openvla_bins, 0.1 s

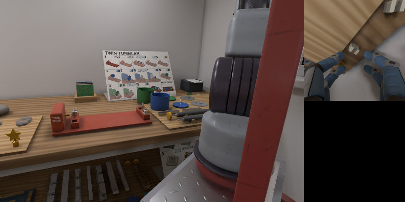R 496 -14 928, 21 97 15, 48 -23 84, 43, tips 18 -29 147, 18 30 147, -18 30 146, -18 -29 146. Base. Camera 290, 3 -96 -28

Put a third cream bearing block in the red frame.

128 132 129 128 128 128 78 128 128 128 128 128 128 128 128 128 128 128 128 128 128 128
